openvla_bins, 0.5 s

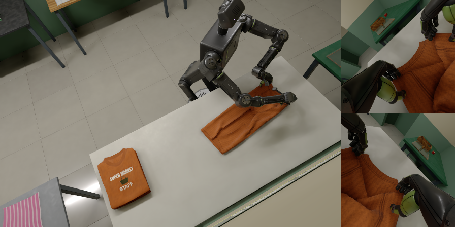R 844 -88 1566, 10 46 88, 74 -62 24, 42, tips 15 18 124, 21 75 125, 4 75 125, -12 76 122, -27 78 109. L 734 -226 1649, 11 46 88, -94 33 -6, 42, tips 15 -19 124, 21 -75 125, 4 -75 125, -12 -76 121, -27 -78 109. Base. Camera 1479, -12 -45 -89

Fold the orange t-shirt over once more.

128 129 131 128 128 128 111 128 128 128 128 128 128 128 128 128 128 128 128 128 128 128 128 129 131 128 128 128 111 128 128 128 128 128 128 128 128 128 128 128 128 128 128 128 128 128 128
